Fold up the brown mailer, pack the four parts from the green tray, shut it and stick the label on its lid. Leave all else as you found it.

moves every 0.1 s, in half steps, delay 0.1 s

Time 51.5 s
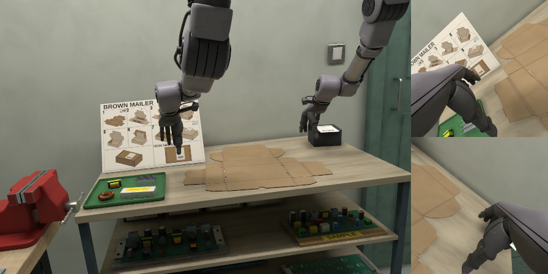C515 R599583550500600500488500599096t515488623i526605624m505606625r484606622l460602603e624476475 L469574505500600500512500401096t515512623i526395624m505394625r484394622l460398603e498500410

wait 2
R499498502502500501500
R498496506504500501500
R497494509506500502500
R498494512508500503500
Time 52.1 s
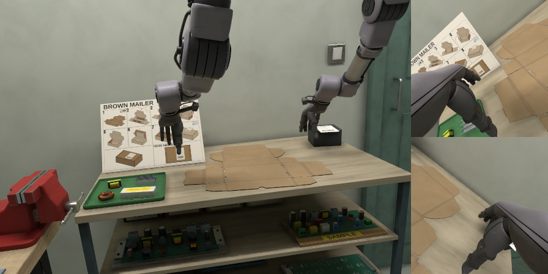C515 R598583551500600501488499599096t515488623i526605624m505606625r484606622l460602603e624476475 L469574505500600500512500401096t515512623i526395624m505394625r484394622l460398603e498500410

R499490515509502503500
R503488518511502504500
R506484521514504503500
R509484518514504503500e498518480
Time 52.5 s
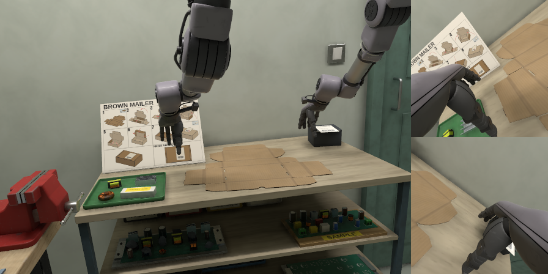C515 R598581554497600508489492599096t515488623i526605624m505606625r484606622l460602603e624480471 L469574505500600500512500401096t515512623i526395624m505394625r484394622l460398603e498500410

R513480519516506501500e497520476
R520480517516508501500e498526468
R528476518517508499500e500530462
R534476511517510499500e501530458
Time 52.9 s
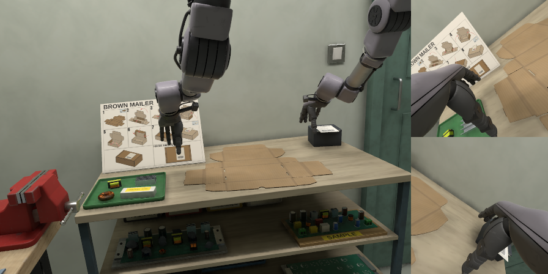C515 R601577559497598519494481598096t515488623i526605624m505606625r484606622l460602603e624484466 L469574505500600500512500401096t515512623i526395624m505394625r484394622l460398603e498500410

R540476505516514497500
R549476499514516496500
R556476497513516494500
R566474492511518491500
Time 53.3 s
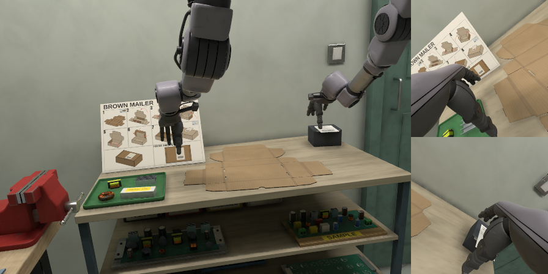C515 R609571561500596529502471596096t515488623i526605624m505606625r484606622l460602603e624490457 L469574505500600500512500401096t515512623i526395624m505394625r484394622l460398603e498500410

R568474487508518490500
R571474477505520491500
R571472475501520490500
R570466473497518489500
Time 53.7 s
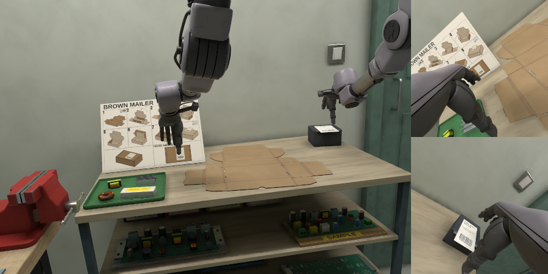C515 R624566558510593534512465593096t515488623i526605624m505606625r484606622l460602603e625496447 L469574505500600500512500401096t515512623i526395624m505394625r484394622l460398603e498500410

R566460471493516489500
R555458468490512492500
R542460463485506495500
R525466458482498498500
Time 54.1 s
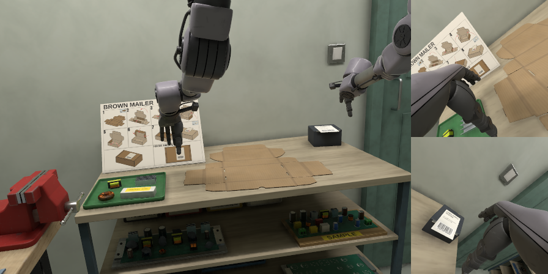C515 R638559552519594529520468592096t515488623i526605624m505606625r484606622l460602603e626499438 L469574505500600500512500401096t515512623i526395624m505394625r484394622l460398603e498500410

R506472456480490502500
R489474456481482506500
R472474457482474509500
R461474458484468510500
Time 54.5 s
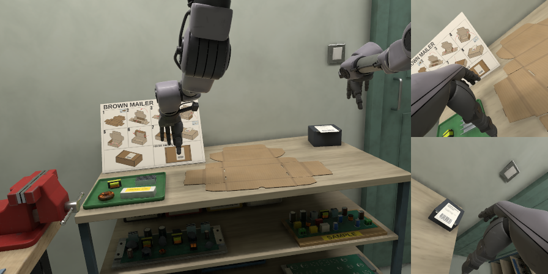C515 R640552542516597517515480597096t515488623i526605624m505606625r484606622l460602603e627501430 L469574505500600500512500401096t515512623i526395624m505394625r484394622l460398603e498500410

R452472459486462510500
R447470462491458510500
R445466463496458511500
R446466465499458510500
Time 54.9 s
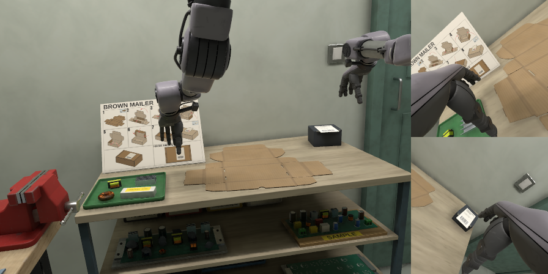C515 R630547533506599511490490599096t515488623i526605624m505606625r484606622l460602603e627502424 L469574505500600500512500401096t515512623i526395624m505394625r484394622l460398603e498500410

R449464468501460509500
R454466472504464508500
R460470474504468508500
R467474479504474506500
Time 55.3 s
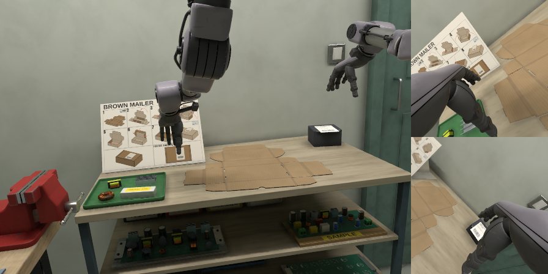C515 R619539526496599513463487592096t515488623i526605624m505606625r484606622l460602603e628503419 L469574505500600500512500401096t515512623i526395624m505394625r484394622l460398603e498500410

R475480485505480504500
R482488490503486503500
R491494495
R498496499499498502500
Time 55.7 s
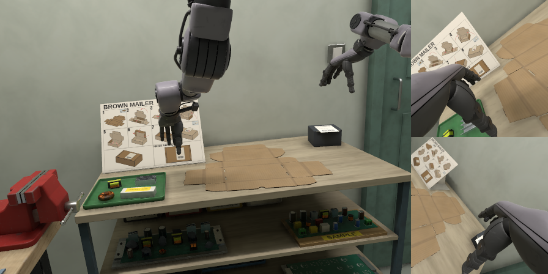C515 R613535523492599515449483584096t515488623i526605624m505606625r484606622l460602603e628503417 L469574505500600500512500401096t515512623i526395624m505394625r484394622l460398603e498500410

R500498500
R500500500500500500500
hold
L504492506500502500500
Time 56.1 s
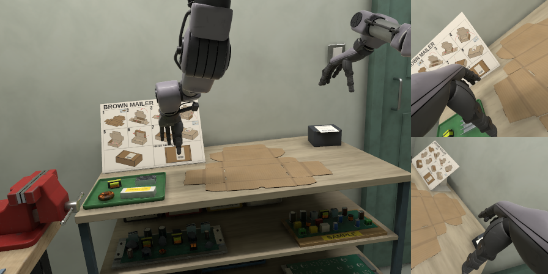C515 R613534523491598515448483584096t515488623i526605624m505606625r484606622l460602603e629503417 L469574505500600500512500401096t515512623i526395624m505394625r484394622l460398603e498500410

L523466520504510499500
L544436538508518496500
L560410547510526495500
L568394550511532497500
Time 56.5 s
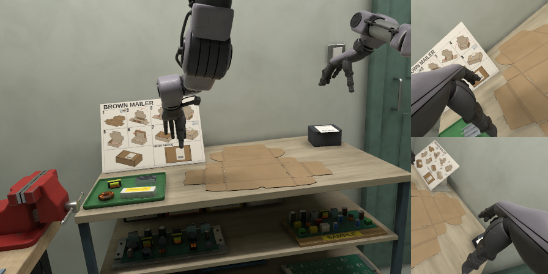C515 R613534522491599515448483584096t515488623i526605624m505606625r484606622l460602603e628503417 L475565511502600503503503400096t515512623i526395624m505394625r484394622l460398603e500500410

L571388540513536498500
L570390531515536499500
L563398521515534499500
L549422512511526499500
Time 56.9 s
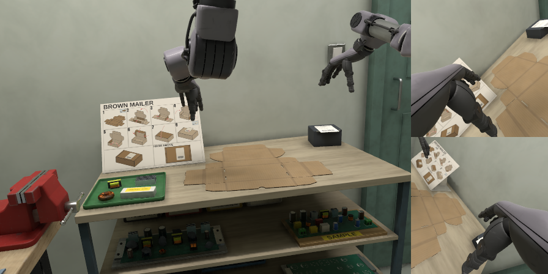C515 R613534522491599515448483584096t515488623i526605624m505606625r484606622l460602603e628503417 L488545518504599512481512403096t515512623i526395624m505394625r484394622l460398603e502500412

L528458505506514500500
L509486503
hold
hold
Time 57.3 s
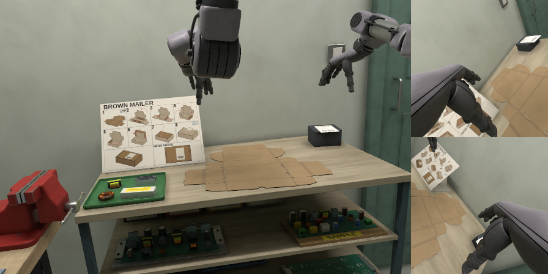C515 R613534523491599515448483584096t515488623i526605624m505606625r484606622l460602603e628503417 L495534520505598517469518406096t515512623i526395624m505394625r484394622l460398603e504501413

Lt501500500i500499500
Lt524485503i501491496m500495499r500499500
Lt552455494i502480490m500483497r499490497l499497498
Lt558426475i504465476m500470490r498479491l499494496
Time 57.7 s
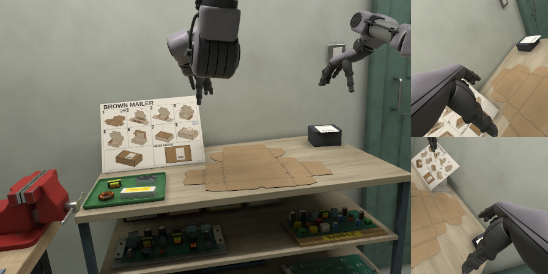C515 R613534523491598515448483584096t515488623i526605624m505606625r484606622l460602603e628503417 L495534520505598517470518406096t520510624i526394624m505393625r484393622l460398603e503501413

Lt530411456i504468474m500463481r497474486l497486489
Lt495425457i502482483m500476486r497474481l496480482
Li501494493m500487490l497486486
Lt484483491i500501500m500493494r499494495l499494494
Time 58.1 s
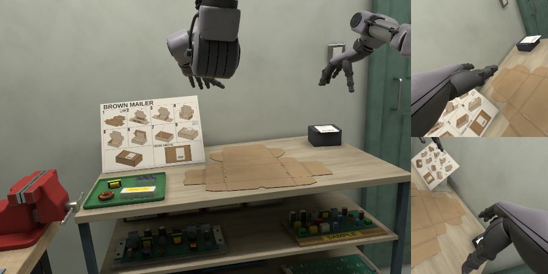C515 R613534522491599515448483584096t515488623i526605624m505606625r484606622l460602603e628503417 L495534520505598517470518406045t577417585i530358599m505354609r481366608l458386594e503501413

Lt490497502i499506506m500509507r500504504l500499499
Lt492507511i498516515m500562520r504539521l503512510
Lt486514516i497521517m500604493r508587506l511550518
Lt478519514i497524516m500593450r508596462l517580493
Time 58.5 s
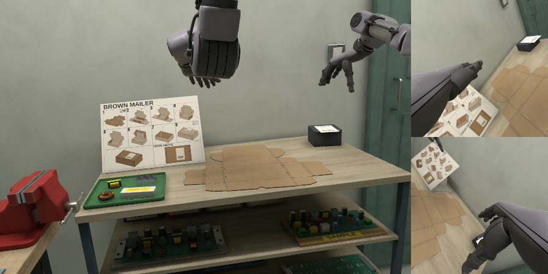C515 R613534523491599515448483584096t515488623i526605624m505606625r484606622l460602603e628503417 L495534520505598517470518406011t556403583i529368608m505388625r483381617l458386594e503501413

Lt481515508r505564441l514569459
Lt486509503r501519453l507536453
Lt494505502i500504502
Lt497502500m500499494r500500494
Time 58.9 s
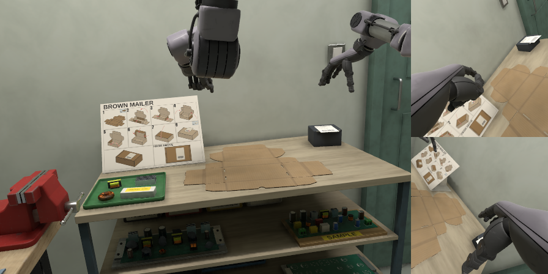C515 R613534522491599515448483584096t515488623i526605624m505606625r484606622l460602603e628503417 L495534520505598517470518406000t536420594i527387620m505461570r489464566l474465565e503501413

Rt501501500i500501500 Li500502501r500499496l500499496
Rt524515503i501509496m500505499r500501500 Lm500499496l500499496
Rt552545494i502520490m500517497r499510497l499503498
Rt558574475i504535476m500530490r498521491l499506496 Lt500500501
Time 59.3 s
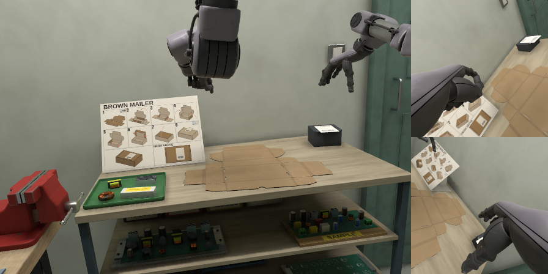C515 R613534523491599515448483584096t520491624i526606624m505607625r484606622l460602603e628503417 L495534520505598517470518406000t533422594i526390621m505460564r489463559l473464555e503501413

Rt530589456i504532474m500537481r497526486l497514489
Rt494574457i502518483m500529481r497526481l496520482
Rt480544474i501506493m500515488l497514486
Ri500499500m500503497r499506495l499506494
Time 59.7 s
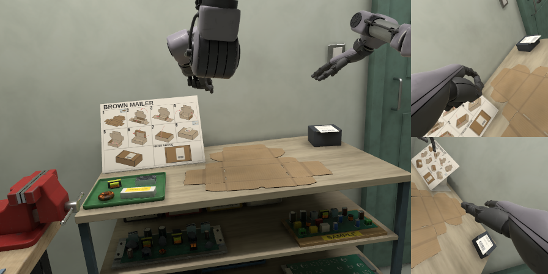C515 R613534523491599515448483584039t571592580i530642598m505650606r481638605l457618591e628503417 L495534520505598517470518406000t533422595i526390621m505460564r489463559l473464554e503501413

Rt491503502i499494506m500486511r500496504l500501499
Rt491493511i498484515m500435521r504461520l503488510
Rt486485516i497479517m500397490r508413506l511450518
Rt478480514i497476516m500409449r508404462l517420493
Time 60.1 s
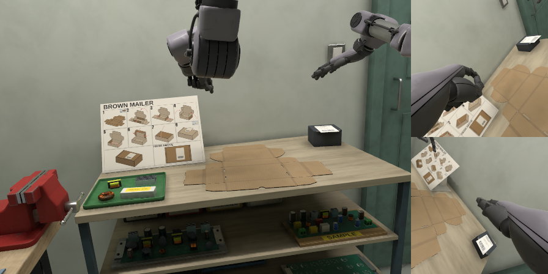C515 R613534523491598515448483584019t557599580i529636604m505630619r481631610l457618590e628503417 L495534520505598517470518406000t533422595i526390621m505460564r489463559l473464554e503501413

Rt481486509r505436441l514431459
Rt488493502r501481453l507464453
Rt496495502i500496502
Rt498497502m500501494r500501494
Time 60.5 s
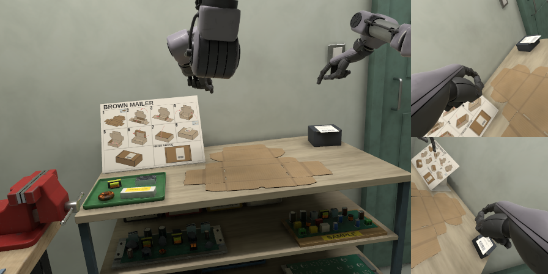C515 R613534522491599515448483584000t535581594i527613620m505539570r489536566l474535565e628503417 L495534520505598517470518406000t533422595i526390621m505460564r489463559l473464554e503501413

Rt498498501i500498501r500501496l500501496 B499502500
Rl500501496 B493510500
R500500500t499500499 B484523500
B476535500
